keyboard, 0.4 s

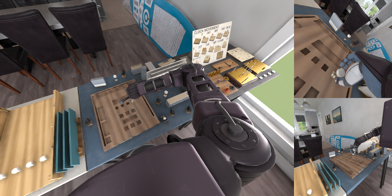R -103 557 349, 6 100 -2, -44 4 90, 31, tips 12 17 104, 20 61 105, 5 61 105, -9 34 56, -18 32 50. Base. Head -25 58. Camera 628, 0 85 53, 100 0 0

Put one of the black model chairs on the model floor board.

> d19 r64 w8 k1 q5 j3 x1
